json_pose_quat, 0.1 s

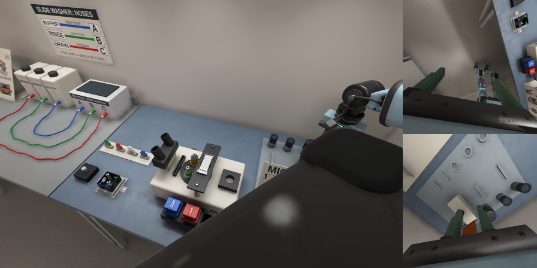R 240 -660 167, 0 1 -100, 99 17 0, 33. L 348 326 406, 0 -1 -100, 0 -100 1, 110. Base. Head -32 44. Camera 100 -43 654, 61 -38 -69, -53 -85 0
{"right": {"position": [0.240, -0.660, 0.167], "rotation": [0.005, -0.645, -0.764, -0.003], "gripper": 0.033}, "left": {"position": [0.348, 0.326, 0.406], "rotation": [0.003, 1.000, -0.002, 0.001], "gripper": 0.110}, "base": [0.000, 0.000, 0.000], "head": [-0.559, 0.768]}

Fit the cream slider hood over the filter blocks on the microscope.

{"right": {"position": [0.217, -0.701, 0.137], "rotation": [0.001, -0.661, -0.750, -0.003]}, "head": [-0.561, 0.770]}
